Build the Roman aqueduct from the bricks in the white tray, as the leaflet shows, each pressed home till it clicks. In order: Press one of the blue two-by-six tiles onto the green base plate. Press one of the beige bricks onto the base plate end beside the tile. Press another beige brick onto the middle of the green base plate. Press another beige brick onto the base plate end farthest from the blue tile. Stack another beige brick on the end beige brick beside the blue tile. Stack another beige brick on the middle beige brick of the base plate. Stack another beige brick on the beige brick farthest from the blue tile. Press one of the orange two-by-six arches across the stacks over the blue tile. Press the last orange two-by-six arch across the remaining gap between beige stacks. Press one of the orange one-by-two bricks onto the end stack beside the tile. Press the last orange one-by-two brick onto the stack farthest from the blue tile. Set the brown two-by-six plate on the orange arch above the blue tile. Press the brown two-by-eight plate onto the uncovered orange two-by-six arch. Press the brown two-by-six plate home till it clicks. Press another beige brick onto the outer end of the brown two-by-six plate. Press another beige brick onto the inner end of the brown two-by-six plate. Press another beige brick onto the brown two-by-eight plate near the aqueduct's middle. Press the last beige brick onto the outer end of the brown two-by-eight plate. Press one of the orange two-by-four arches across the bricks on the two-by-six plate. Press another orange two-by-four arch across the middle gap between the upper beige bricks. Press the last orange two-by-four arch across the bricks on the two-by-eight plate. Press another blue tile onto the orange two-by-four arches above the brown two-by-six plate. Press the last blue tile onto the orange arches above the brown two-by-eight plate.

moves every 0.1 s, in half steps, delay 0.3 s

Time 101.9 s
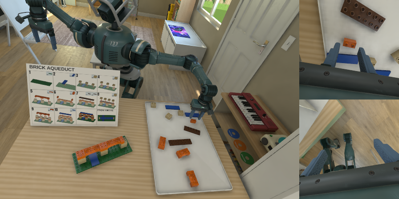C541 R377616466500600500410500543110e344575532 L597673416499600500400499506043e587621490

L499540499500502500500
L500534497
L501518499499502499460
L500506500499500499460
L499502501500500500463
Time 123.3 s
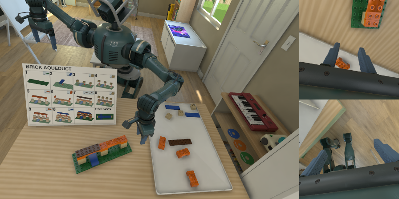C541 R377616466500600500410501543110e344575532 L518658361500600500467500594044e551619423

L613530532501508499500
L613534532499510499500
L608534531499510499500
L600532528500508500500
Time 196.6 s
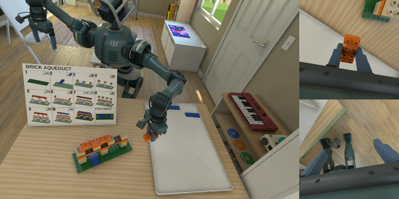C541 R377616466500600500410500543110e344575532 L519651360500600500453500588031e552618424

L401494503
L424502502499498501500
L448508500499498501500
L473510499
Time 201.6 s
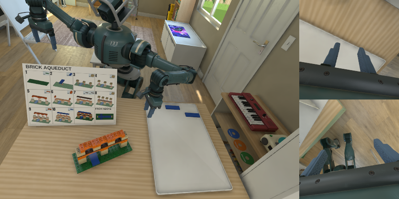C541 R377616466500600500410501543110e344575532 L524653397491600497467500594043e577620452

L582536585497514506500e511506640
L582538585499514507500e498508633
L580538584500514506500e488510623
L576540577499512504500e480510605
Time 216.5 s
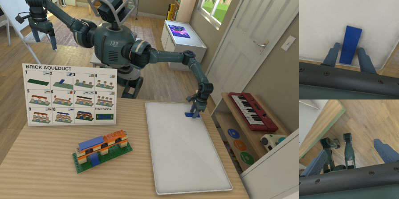C541 R377616466500600500410500543110e344575532 L599680429500600500494500600044e585620503

L500496500
L500472500
L496448496e500498500
L474448484500498500500e502496486
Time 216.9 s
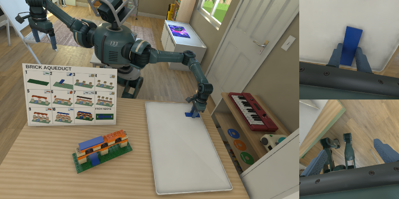C541 R377616466500600500410500543110e344575532 L599681429500600500494500600031e585620503

L447460466500494500500e504492476
L421464450501490501500e506494459
L405462441501488501500e507496440
L398462436500488500500e505496428
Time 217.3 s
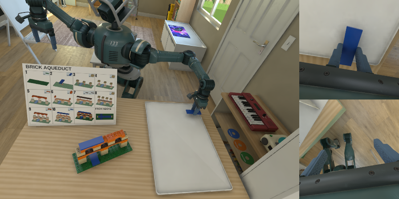C541 R377616467500600500410500543110e344575532 L597672428500600500493500600031e585619502

L396466435500488500500e502500422
L396466435499488501500e496504411
L395466434500486503500e489504401
L395470434501486501500e481506397
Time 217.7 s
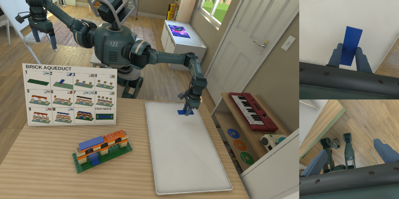C541 R377616466500600500410500543110e344575532 L578664416501600500485500599031e586618490

L395472434500488500500
L395472434500488500500
L395474434500488500500
L395476434499488501500
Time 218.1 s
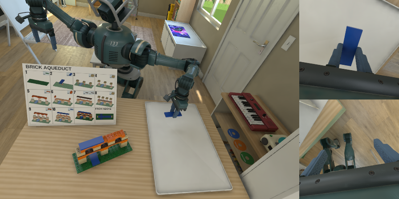C541 R377616466500600500410500543110e344575532 L552657400500600501474499597031e582619463

L393478435499488501500
Re499500501 L392480434499488499500e422498405
L393484432499488499500
L393490432499486501500
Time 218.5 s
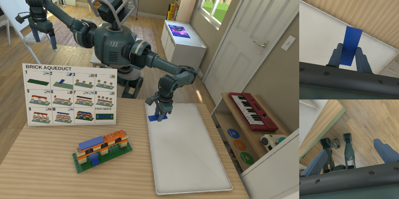C541 R377616466500600500410500543110e344575532 L529651386499600501466499594031e570621440

Re500500500 L395498434499486501500e409482433
L396504435499488499500e404478442
L403506439497490500500
L425510451499492501500
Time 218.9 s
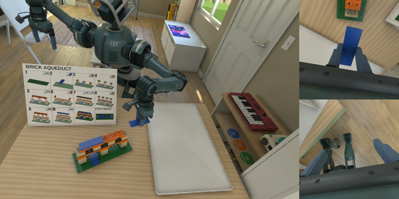C541 R377616466500600500410500543110e344575532 L506648372499600501456499590031e550619423

L449512466499494501500
L475510482
L493508493
L501506499
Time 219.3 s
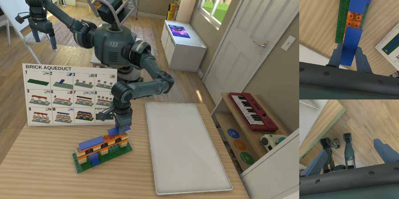C541 R377616466500600500410500543110e344575532 L487649361500600501450499587031e533617415

hold
hold
hold
L503506500
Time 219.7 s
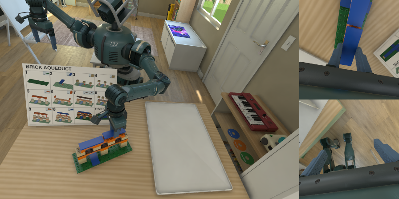C541 R377616466500600500410500543110e344575532 L485651359499600500449500586031e532617414

L503512500
L499512499
L497508497
L497506497
L499508499
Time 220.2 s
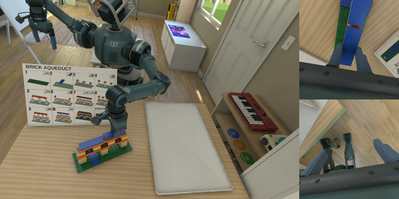C541 R377616466500600500410500543110e344575532 L486652359499600500449499586031e532618415

L500516500
L501528501501500499500
L501538501
L501546501
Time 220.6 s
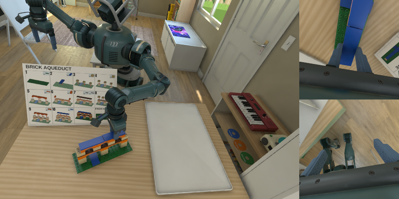C541 R377616467500600500410500543110e344575532 L485654359499600500449500586031e532618414

L501548501
hold
L503548503506500497500
hold
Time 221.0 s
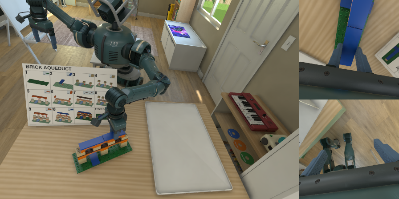C541 R377616467500600499410501543110e344575532 L485654359499600499449501586031e532619414

L501544501
L501524501504500498500
L500502500500500500500
L500494500
L500490500
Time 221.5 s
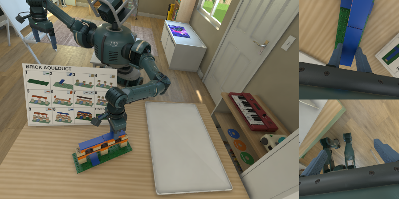C541 R377616467500600499410501543110e344576532 L485654359499600498449501586031e533619415

L500490503
L500498503503500500500
L500504500
L499508499
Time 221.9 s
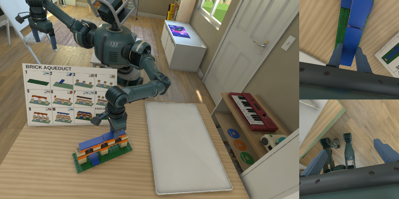C541 R377616467500600500410500543110e344576532 L485653359499600498449501586031e533618415

L500508500
L500508500
L500516500
L501528501
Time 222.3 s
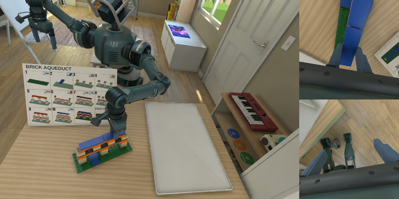C541 R377616466500600500410500543110e344575532 L485654359499600500449500586031e533619415

L503536503504500498500
L503546503
L503546503
hold
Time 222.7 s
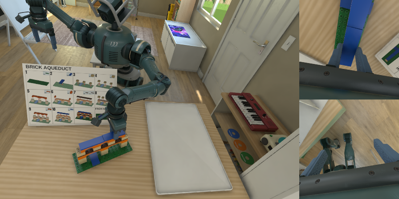C541 R377616467500600499410501543110e344575532 L485654359498600498449501586031e533619415

hold
L501522501504500498500
L501506501504500498512
L501502501
hold
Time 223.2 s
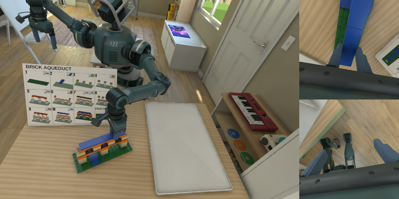C541 R377616467500600499410501543110e344575532 L485655359498600498449501586031e533620415

hold
L500498500
L500480500
L500464500500500500470
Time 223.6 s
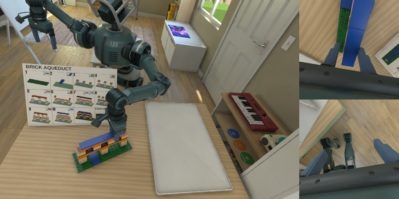C541 R377616467500600500410500543110e344575532 L485655359499600500449500586043e533619415

L499472499
L500492500
L501504499
L501506499
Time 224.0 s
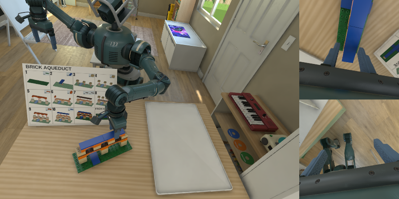C541 R377616467500600500410500543110e344575532 L485650359499600500449499586034e532617414

hold
L500506500
L500518500
L501530501
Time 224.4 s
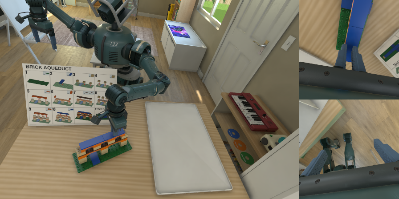C541 R377616466500600500410500543110e344575532 L485651359499600500449499586013e532617414

L501538501
L501546501501500499500
L503548500
hold
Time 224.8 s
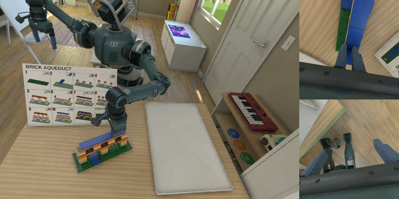C541 R377616467500600499410501543110e344575532 L485653359498600499449500586013e533619415

L504548501
hold
L503544500
L501526501
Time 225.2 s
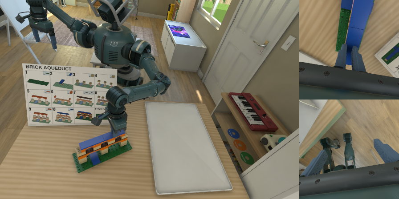C541 R377616467500600499410501543110e344575532 L485653359498600498449501586013e533619415

L500504500
L500490500501500499500
L501476501499500501540
L512452508499500501540e510470504
L525434518500500500540e520458511
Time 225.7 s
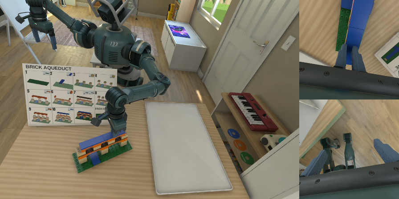C541 R377616466500600500410500543110e344576532 L485653359499600500449500586013e532619414

L542430531500500500540e543452521
L558434544500500500540e560452532
L569442552500500500540e571456542
L575454557501500501540e574472547
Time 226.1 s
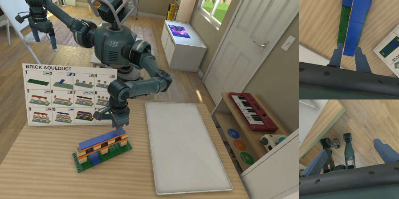C541 R377616466500600500410500543110e344575532 L488644361499600499449500586033e534613416

L575466557501500501540e572484552
L574476556501500499540
L558486544501500499532
L539494529
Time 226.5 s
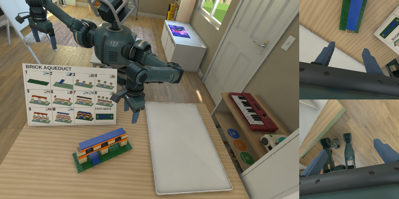C541 R377616466500600500410500543110e344575532 L502632371499600499449500586069e549605424

L520500514
hold
hold
hold
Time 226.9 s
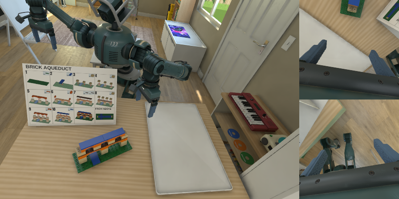C541 R377616466500600500410500543110e344575532 L515628381499600499449500586110e560606433

hold
hold
hold
hold
